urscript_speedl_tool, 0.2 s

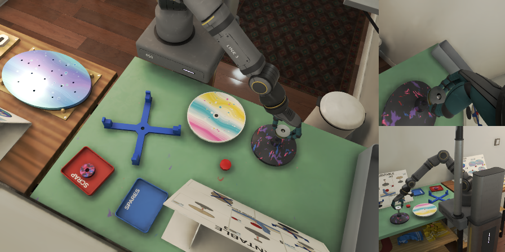R 309 745 389, 2 100 -5, 86 -5 -50, 35, tips 12 13 104, 17 62 105, 2 61 105. Base. Camera 851, 3 88 47, 100 -3 0

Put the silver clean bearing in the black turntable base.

speedl(in_tool([-0.002, 0.002, 0.001, 0.00, -0.02, 0.02]), a=5)
rq_move(189)
set_thumb([0.000, 0.000, 0.000])
set_index([0.000, 0.000, 0.000])
set_middle([0.000, 0.000, 0.000])
set_base([0.000, 0.000, 0.00])
